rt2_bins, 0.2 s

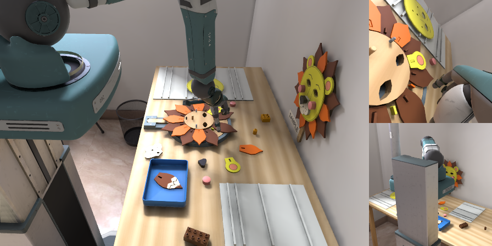R 441 393 60, 29 -10 -95, 37 93 1, 71, tips 15 -12 123, 15 105 124, 7 43 74. Base. Camera 318 -428 695, -3 78 -62, 100 4 0

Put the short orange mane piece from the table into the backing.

0 133 124 140 127 128 126 107 128 139 129 128 118 129 128 128 128 128 128 128
